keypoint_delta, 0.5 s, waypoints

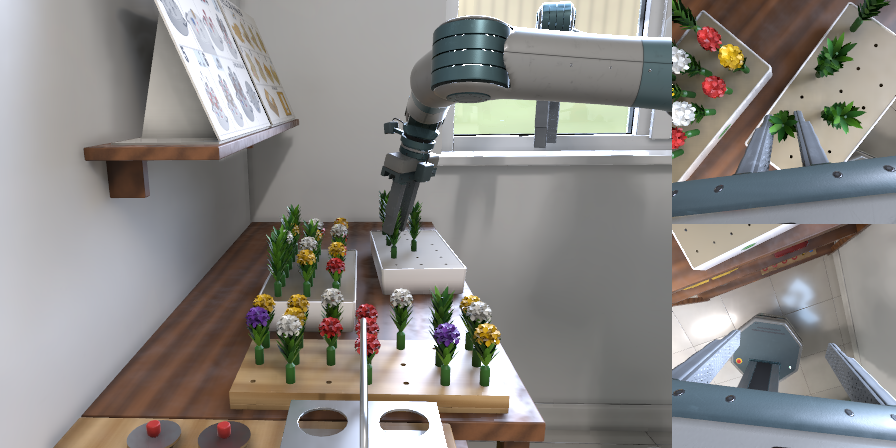R 477 99 1237, 0 100 0, 50 0 86, 128. L 124 273 1138, -21 96 20, 70 0 71, 30. Base. Camera 401, 0 23 97, 100 1 0

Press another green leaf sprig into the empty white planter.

R500500500 L501496500509499509491499491 B500500500
